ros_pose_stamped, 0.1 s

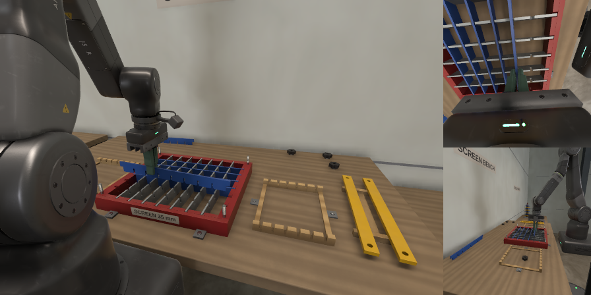R 369 68 86, 0 5 -100, -100 -2 0, 4. Base. Camera -61 -279 345, 88 30 -36, 31 -95 -2
pose: {position: {x: 0.3688, y: 0.0679, z: 0.0864}, orientation: {x: -0.713, y: 0.701, z: 0.018, w: 0.017}}
gripper: {position: 0.0038}
base: {forward: 0.0000, left: 0.0000, turn_left: 0.000}

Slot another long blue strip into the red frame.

pose: {position: {x: 0.3700, y: 0.0674, z: 0.0784}, orientation: {x: -0.711, y: 0.703, z: 0.014, w: 0.016}}
gripper: {position: 0.0000}
base: {forward: 0.0000, left: -0.0001, turn_left: 0.000}
